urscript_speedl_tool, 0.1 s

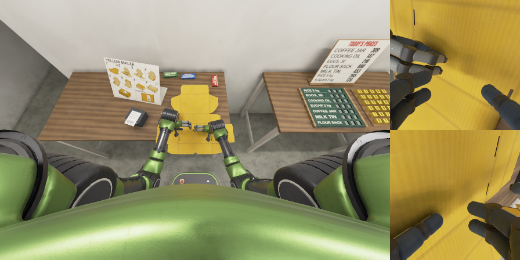R 20 878 395, -71 65 26, -69 -71 -12, 28, tips 0 -23 145, 12 23 146, -12 23 146. L -65 823 387, 56 81 18, -82 57 -5, 58, tips 0 40 145, 12 -35 147, -12 -35 147. Base. Head 0 66. Camera 910, 0 91 41, 100 0 0

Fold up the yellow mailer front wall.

speedl(in_tool([-0.007, -0.001, -0.003, 0.02, 0.28, 0.12]), a=5) # right
rq_move(129) # right
set_thumb([0.000, 0.000, 0.000]) # right
set_index([0.000, 0.000, 0.000]) # right
set_middle([0.000, 0.000, 0.000]) # right
speedl(in_tool([0.195, 0.052, -0.050, 0.77, 0.36, -0.11]), a=5) # left
rq_move(142) # left
set_thumb([0.000, 0.000, 0.000]) # left
set_index([0.000, 0.000, 0.000]) # left
set_middle([0.000, 0.000, 0.000]) # left
set_base([0.000, 0.000, 0.00])
set_head([0.00, 0.00])
